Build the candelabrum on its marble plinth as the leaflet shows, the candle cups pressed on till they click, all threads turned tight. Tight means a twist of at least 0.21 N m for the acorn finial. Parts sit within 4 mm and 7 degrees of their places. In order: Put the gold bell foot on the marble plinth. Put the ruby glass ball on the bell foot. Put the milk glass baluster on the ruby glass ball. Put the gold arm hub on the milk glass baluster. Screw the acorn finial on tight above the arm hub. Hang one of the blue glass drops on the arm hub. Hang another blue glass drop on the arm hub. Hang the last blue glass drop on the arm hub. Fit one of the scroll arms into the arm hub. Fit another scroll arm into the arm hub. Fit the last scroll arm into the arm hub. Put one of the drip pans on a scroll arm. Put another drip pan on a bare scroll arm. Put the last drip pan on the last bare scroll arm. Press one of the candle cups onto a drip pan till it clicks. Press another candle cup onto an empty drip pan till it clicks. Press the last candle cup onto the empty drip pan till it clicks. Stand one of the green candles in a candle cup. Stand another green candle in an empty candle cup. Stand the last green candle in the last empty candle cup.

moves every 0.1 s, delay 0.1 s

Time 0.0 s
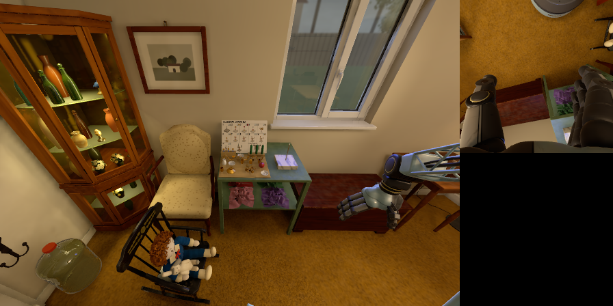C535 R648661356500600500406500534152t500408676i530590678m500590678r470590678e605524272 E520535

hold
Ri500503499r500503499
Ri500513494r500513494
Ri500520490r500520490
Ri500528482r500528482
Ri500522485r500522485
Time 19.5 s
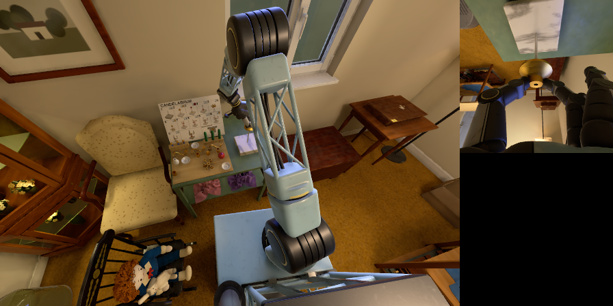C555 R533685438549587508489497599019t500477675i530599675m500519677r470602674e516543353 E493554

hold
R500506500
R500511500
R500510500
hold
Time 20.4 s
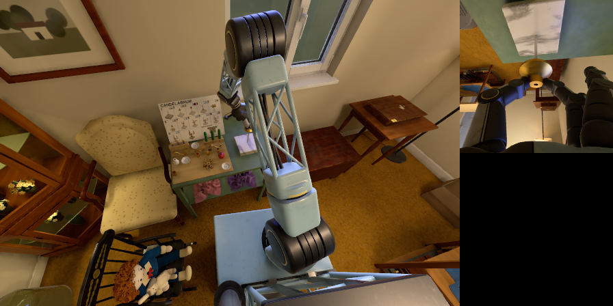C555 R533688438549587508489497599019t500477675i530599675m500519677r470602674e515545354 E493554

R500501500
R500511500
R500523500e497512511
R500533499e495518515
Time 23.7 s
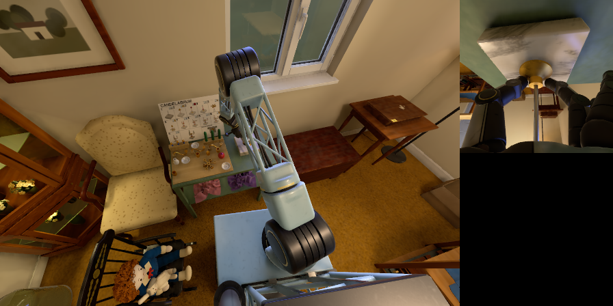C555 R533725438549587509488497599033t500471676i530623658m500527678r470624658e507569369 E493554

R487489499t500495500i500501499m500506500
R479481497500501500500t500498500m500503500
R476476494500503500500t500495500m500504500r500501499
R473478489500510501500t500493500m500506500
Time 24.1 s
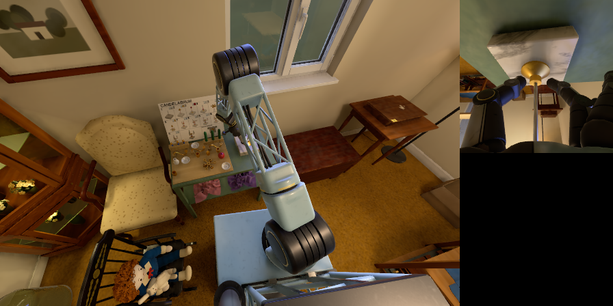C555 R527720438549587508489497599040t500468676i530625657m500531678r470624658e506566367 E493554

R470484483500520503500t500491500m500509500
R466492479499528504500r500502498
R464497478500533504500
R464500477500534504500
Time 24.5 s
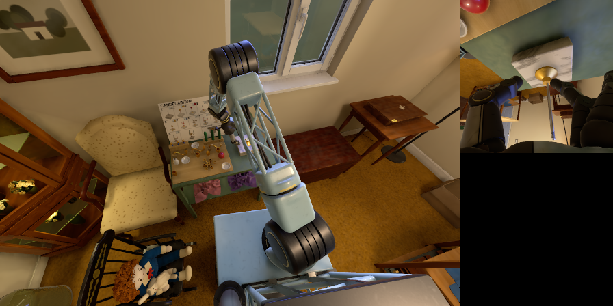C555 R514714430546589495518496598056t500460676i530625657m500539678r470623659e504563364 E493554

R465502476501535504500e499506504
R466504477501535504500t500499500
R466505477502535504500
R466508477502531504500
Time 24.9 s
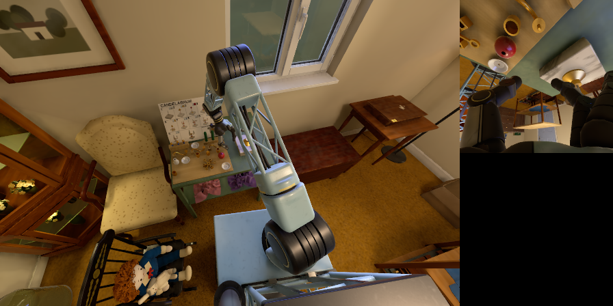C555 R500715421535591477562496579058t500458676i530625657m500540678r470623659e502565365 E493554

R468511477502526503500
R475514482501518502500
R484516489
R493514495500503501500
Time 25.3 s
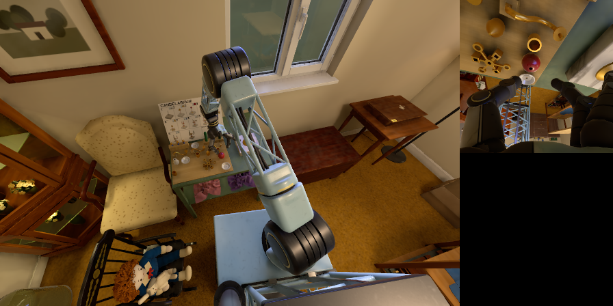C555 R488720413524593471583496555059t500458676i530625657m500540678r470623659e499566364 E493554

R498509498
R500503500
R500501500
hold
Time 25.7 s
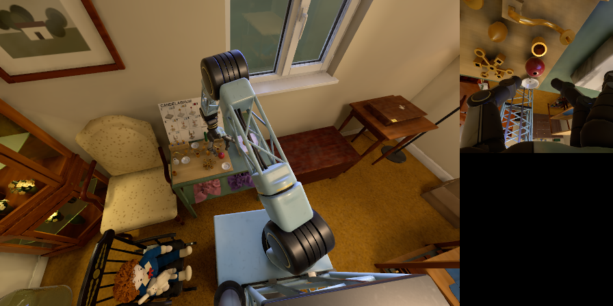C555 R487723412523593470584497554059t500458676i530625657m500540678r470623659e498569365 E493554

hold
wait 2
R500507500
R499515500500500501500
R499521499
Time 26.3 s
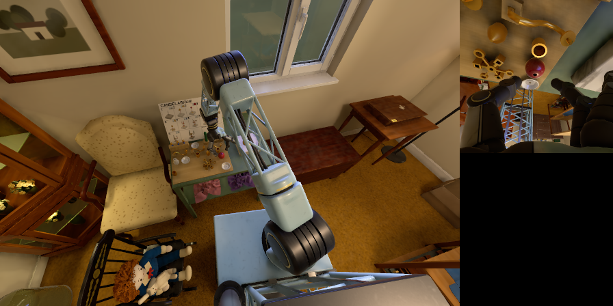C555 R487725412523593470584497554059t500458676i530625657m500540678r470623659e498569365 E493554

R500521499t500502500m500498500r500502498
R500519499t500505500m500494500
R500515500m500491500
R501509500t500505500m500495500
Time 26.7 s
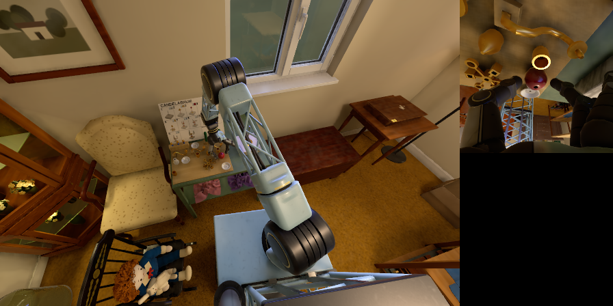C555 R486733412522593470584498554053t500460676i530625657m500537678r470622659e497575368 E493554

Rt500506500m500495500
Rm500496500
Rt500503499m500495499
Rt500509498i500495504m500486496r500500499
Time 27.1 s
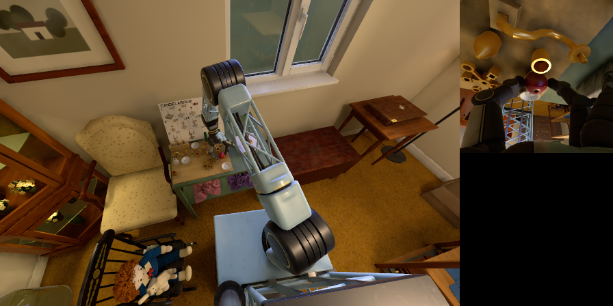C555 R487734412522593470584498554042t500465676i530625657m500531678r470622659e496576369 E493554

Rt500516495i500493506m500475491r500496503
Rt500520494i500493506m500471489r500493506
Rt500519494i500492506m500473490r500494505
Rt500520494i500492506m500472490r500495503
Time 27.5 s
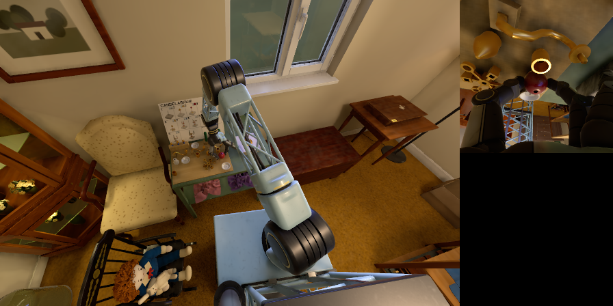C555 R487734412522593470584497554038t500467676i530618662m500528677r470614666e496576369 E493554

Rt500519494i500492506m500473490r500495503
Ri500492505m500474491r500497502
Rt500518495i500492505
Ri500492505r500503498
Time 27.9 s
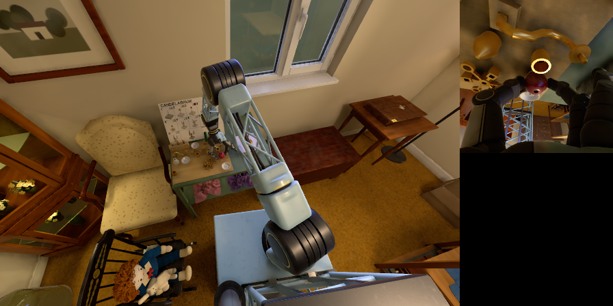C555 R487734412522593470584498554038t500467675i530608669m500529677r470605672e496576369 E493554

R500495500t500517495i500492505m500475492
R500487500i500492504
R503475502500497500500
R508463504500492500500
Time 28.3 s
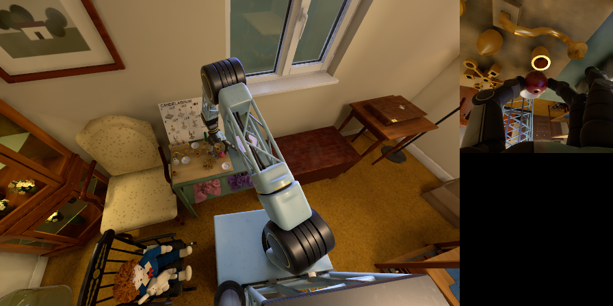C555 R487731412522593471584498555038t500467675i530599675m500529678r470605672e497575368 E493554

R514455508500486500500i500497501e513468487
R520452512500480500500t500516495m500476492
R526454515500475499500
R528457516500473499500
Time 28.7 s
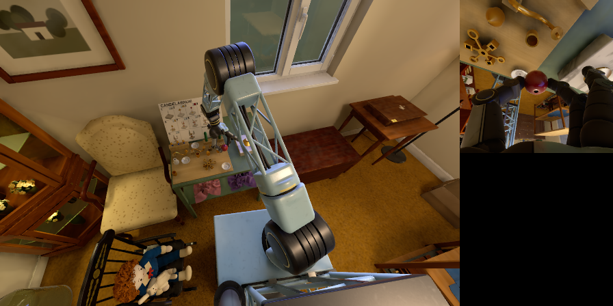C555 R493714415528593476570497572038t500467675i530595676m500529678r470605672e501563363 E493554

R531459517500473499500
R534461519500474499500
R535463520500474499500
R535465520500473499500
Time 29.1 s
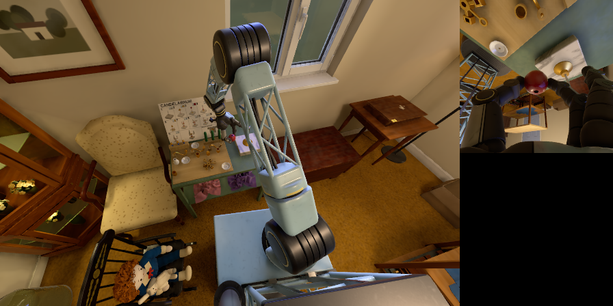C555 R506698423535593489539497592038t500467675i530595676m500529678r470605672e508551357 E493554

R537466520500473499500
R538466521500474499500
R538468521500478499500
R538472522500483500500
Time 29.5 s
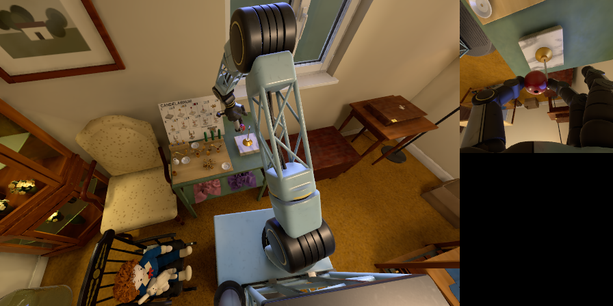C555 R521684431537593502502497600038t500467675i530595676m500529678r470605672e518541351 E493554

R532482519500490500500
R522496513
R510505506500499499500
R503506502e503503504
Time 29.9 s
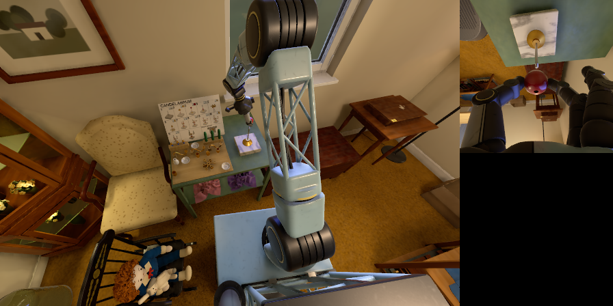C555 R532679438537593507490497599038t500467675i530595676m500529678r470605672e526537349 E493554

R501502501
R501501500501500500500
hold
hold
